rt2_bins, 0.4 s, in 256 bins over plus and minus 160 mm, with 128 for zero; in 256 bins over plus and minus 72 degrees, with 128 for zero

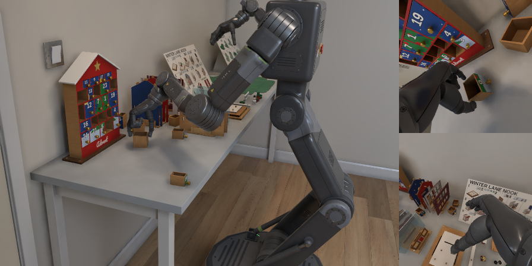R 382 -461 337, 0 50 -86, 100 0 0, 96, tips 15 -12 123, 21 106 124, 4 106 125, -13 107 122, -28 104 102. L 506 168 56, -9 24 -97, -94 -35 0, 39, tips 15 -10 125, 15 -85 126, 6 -43 74, -10 -40 66, -21 -39 60. Base. Camera -179 1388 587, 32 -88 -35, -94 -35 3

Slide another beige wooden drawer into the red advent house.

0 128 128 128 128 128 128 0 128 128 128 128 128 128 128 128 128 128 128 128 128 128 128 128 128 124 128 128 128 171 128 126 128 128 131 128 128 128 128 128 128 128 128 128 128 128 128 128
